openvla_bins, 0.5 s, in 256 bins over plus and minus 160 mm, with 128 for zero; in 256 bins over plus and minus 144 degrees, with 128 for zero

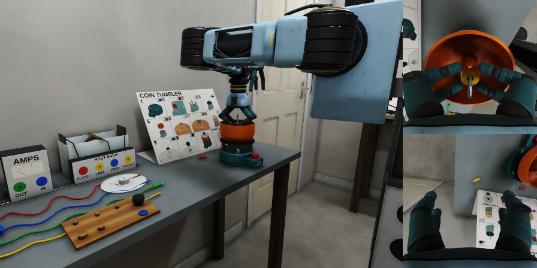R 239 -211 1082, 1 97 23, -62 19 -77, 112, tips 19 -66 131, 19 66 131, -19 66 131, -19 -66 131. L 137 -23 900, 1 97 23, 87 11 -48, 21, tips 19 19 109, 19 -18 109, -19 -19 109, -19 18 109. Base. Camera 321, -1 -97 -23

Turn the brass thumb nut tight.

128 128 128 128 128 128 255 128 128 128 128 128 128 128 128 128 128 128 128 128 128 128 128 76 115 49 128 128 128 128 128 128 128 128 128 128 128 128 128 128 128
